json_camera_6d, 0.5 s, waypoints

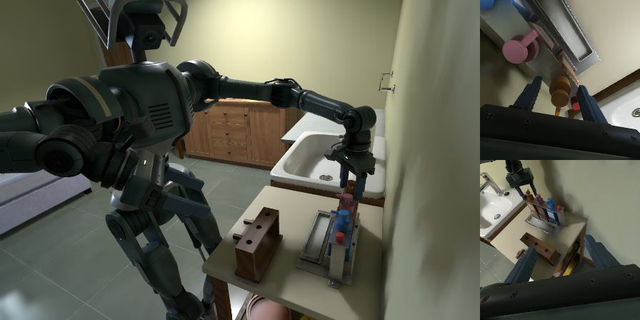R -73 65 444, 84 38 39, 24 39 -89, 80. L 319 86 724, 8 91 42, -19 -40 90, 60. Base. Camera 546, -8 -91 -42
{"right": {"position": [-0.073, 0.065, 0.444], "rotation": [0.489, -0.841, -0.233, 0.242, 0.388, -0.889], "gripper": 0.080}, "left": {"position": [0.319, 0.086, 0.724], "rotation": [-0.979, 0.151, -0.136, -0.186, -0.397, 0.899], "gripper": 0.060}, "base": [0.000, 0.000, 0.000]}

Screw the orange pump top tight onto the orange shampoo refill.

{"right": {"position": [-0.072, 0.064, 0.444], "rotation": [0.489, -0.841, -0.233, 0.242, 0.388, -0.889], "gripper": 0.080}, "left": {"position": [0.318, 0.078, 0.720], "rotation": [-0.975, 0.159, -0.155, -0.207, -0.393, 0.896], "gripper": 0.070}, "base": [0.000, 0.000, 0.000]}
